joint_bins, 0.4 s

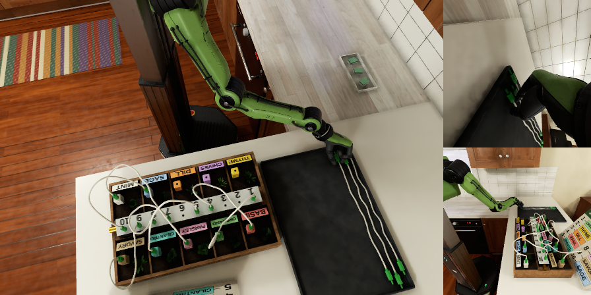R joints 25 18 61 -37 -29, 651 -391 938, 21 -57 -80, 96 29 4, 6, tips 15 32 124, 15 62 125, 7 44 74, -10 40 66. Torso joints 873. Base. Camera 294 -851 1934, -7 43 -90, 99 12 -2

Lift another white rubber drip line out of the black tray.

133 127 115 135 126 15 128 128 128 128 128 128 128 128 128 128 128 128 128 128 128 128
